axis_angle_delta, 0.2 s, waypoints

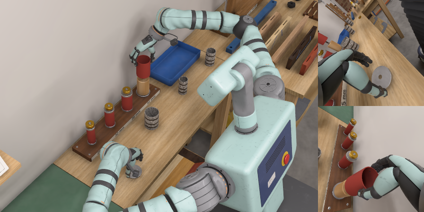R 618 -200 193, 1 0 -100, 61 79 1, 49, tips 12 9 104, 18 71 105, 3 71 105. L 419 131 36, 1 -1 -100, -13 99 -1, 69, tips 12 1 104, 18 -80 106, 3 -80 106. Base. Camera -168 884 1350, 38 -58 -72, -82 -57 3

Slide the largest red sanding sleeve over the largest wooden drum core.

right position: 0.0 0.0 -1.6; rotation: -0.97 -0.22 0.08 0.3; gripper: 3.4; thumb: 0.1 1.7 -0.2; index: -0.1 -1.2 -0.1; middle: 0.0 -0.6 0.0
left position: 0.0 0.0 0.0; thumb: 0.0 0.0 0.0; index: 0.0 0.0 0.0; middle: 0.0 0.0 0.0
base: 0.0 0.0 0.0
